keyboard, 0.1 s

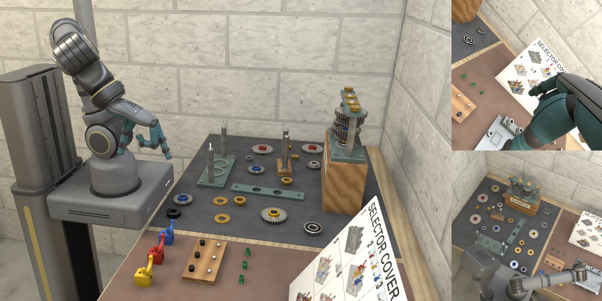R -160 312 681, 0 100 0, 98 0 -20, 61, tips 13 -11 103, 13 89 104, 5 37 63. Base. Camera 1478, 0 41 91, 100 0 0

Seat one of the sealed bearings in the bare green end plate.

> d5 w5 e1
